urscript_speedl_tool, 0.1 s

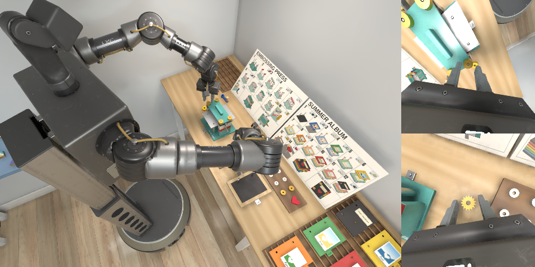R 212 1004 594, 25 87 43, 87 0 -49, 46. L 11 855 769, 0 100 0, -94 0 33, 32. Base. Camera 1027, -3 84 54, 100 4 0

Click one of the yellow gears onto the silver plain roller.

speedl(in_tool([-0.005, -0.004, 0.013, 0.00, 0.00, 0.00]), a=5) # right
rq_move(149) # right
speedl(in_tool([0.000, 0.000, 0.000, 0.00, 0.00, 0.00]), a=5) # left
rq_move(181) # left
set_base([0.000, 0.000, 0.00])
